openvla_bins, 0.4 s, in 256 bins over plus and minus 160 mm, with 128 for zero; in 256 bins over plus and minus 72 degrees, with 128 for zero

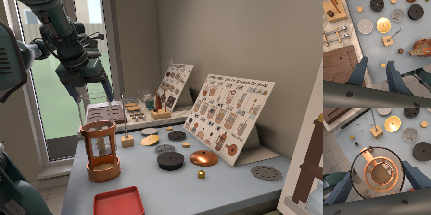R -205 -30 624, 13 70 71, 99 -4 -14, 95. L -272 -151 912, 46 88 12, -22 25 -94, 38. Base. Camera 367, -6 -97 -24

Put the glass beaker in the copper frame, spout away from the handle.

130 161 136 128 128 128 199 128 128 128 128 128 128 88 128 128 128
